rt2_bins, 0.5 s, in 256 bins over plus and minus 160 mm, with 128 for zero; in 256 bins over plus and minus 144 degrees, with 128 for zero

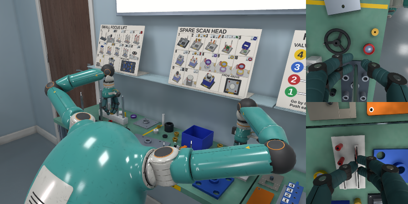R 487 -349 91, 1 0 -100, -100 2 -1, 0, tips 0 -7 145, 12 6 147, -12 7 146. L 373 354 156, 0 -1 -100, -100 2 0, 14, tips 0 16 146, 12 -15 147, -12 -15 147. Base. Camera -410 -595 651, 73 59 -34, 63 -77 0

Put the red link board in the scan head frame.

0 94 183 154 127 128 146 255 128 128 128 128 128 128 128 128 128 128 128 128 128 128 128 228 128 128 128 128 128 128 128 128 128 128 128 128
